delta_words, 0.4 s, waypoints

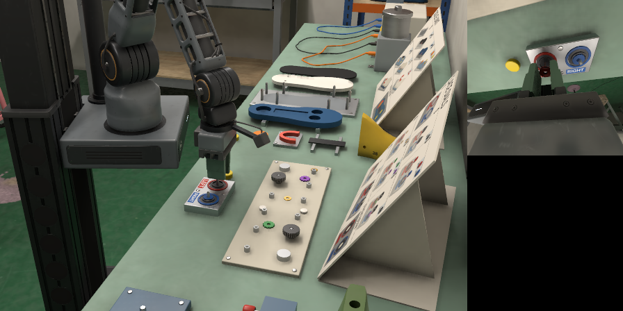R -36 562 1014, 0 100 0, -29 0 -96, 19. Base. Camera 1469, 0 46 89, 100 1 0

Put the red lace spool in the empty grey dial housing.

R down 5 close 8 B500500500
